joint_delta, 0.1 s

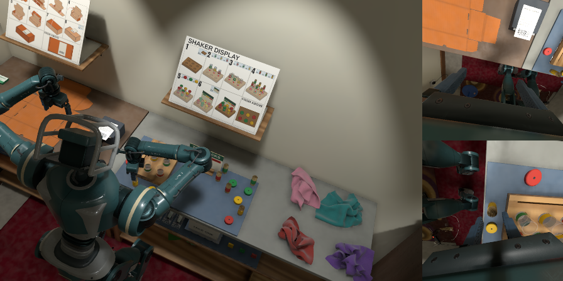R joints 96 21 -101 121 -90 79 -9, 316 -28 110, 0 0 -100, 95 33 0, 42. L joints 109 79 -78 117 -71 115 -137, 332 361 302, 0 0 -100, 0 -100 0, 110. Torso joints 331. Base. Camera -507 -572 1566, 62 16 -77, 39 -91 12

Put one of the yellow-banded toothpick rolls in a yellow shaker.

R499500499500499499499500 B500500500
